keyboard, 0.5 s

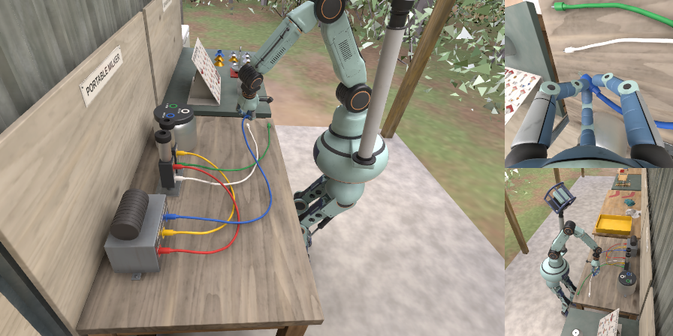R 30 627 1166, 1 89 46, -48 41 -78, 9, tips 0 -8 143, 14 6 146, -13 4 145. Base. Camera 1607, 5 63 78, 100 -8 0

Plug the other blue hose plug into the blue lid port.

> a109 r53 s23 k21 e10 j8 x9
